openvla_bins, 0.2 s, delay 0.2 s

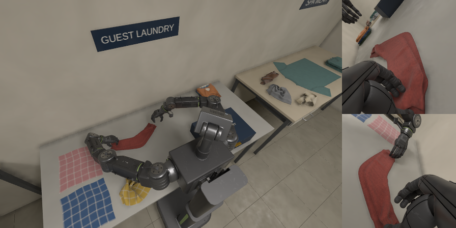R -103 53 1202, -5 64 77, -99 9 -13, 37, tips 13 15 105, 18 64 105, 3 64 105, -11 65 102, -23 66 92. L -440 238 1205, 1 54 84, -91 35 -22, 28, tips 12 -16 105, 18 -57 106, 4 -57 105, -10 -58 102, -23 -59 92. Base. Camera 1116, 5 -64 -77

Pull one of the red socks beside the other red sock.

128 128 128 128 128 128 116 128 128 128 128 128 128 128 128 128 128 128 128 128 128 128 131 128 128 128 128 128 34 128 125 128 128 131 128 128 130 128 128 130 128 128 130 128 128 128 128
